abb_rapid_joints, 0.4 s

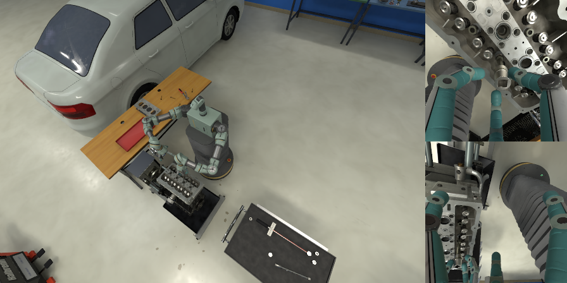R joints 97 36 -86 102 144 -117 -58, 464 -148 1024, -12 8 -99, -96 25 14, 142, tips 0 -82 146, 71 41 147, -71 41 147. L joints 78 22 -68 104 124 -138 -63, 515 78 979, 18 1 -98, 97 -17 17, 41, tips 0 29 147, 24 -14 147, -24 -14 147. Torso joints 361. Base. Camera 748 730 2515, -36 -34 -87, -57 82 -9
T_ROB_R: MoveAbsJ [96.8,36.1,-85.8,102.2,144.4,-116.8,-58.4], vmax, fine, tool0;
T_ROB_R: g_MoveTo 142.1;
T_ROB_R: Set_thumb [0.0,-82.4,146.3];
T_ROB_R: Set_index [71.1,40.9,147.1];
T_ROB_R: Set_middle [-71.2,41.2,147.0];
T_ROB_L: MoveAbsJ [78.0,22.0,-67.5,103.7,124.3,-137.7,-63.0], vmax, fine, tool0;
T_ROB_L: g_MoveTo 40.7;
T_ROB_L: Set_thumb [0.0,29.3,146.9];
T_ROB_L: Set_index [23.9,-14.3,146.9];
T_ROB_L: Set_middle [-24.2,-13.8,146.7];
Set_torso [361.1];
Set_base [0.0,0.0,0.0];

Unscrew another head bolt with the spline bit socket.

T_ROB_R: Set_thumb [0.0,-82.4,146.5];
T_ROB_R: Set_index [70.3,40.5,147.1];
T_ROB_L: MoveAbsJ [77.9,21.6,-67.2,102.5,124.0,-137.8,-63.8], vmax, fine, tool0;
T_ROB_L: g_MoveTo 37.6;
T_ROB_L: Set_thumb [0.0,24.7,146.1];
T_ROB_L: Set_index [23.3,-13.9,146.2];
T_ROB_L: Set_middle [-24.3,-13.7,146.8];
Set_base [-0.1,0.0,0.0];
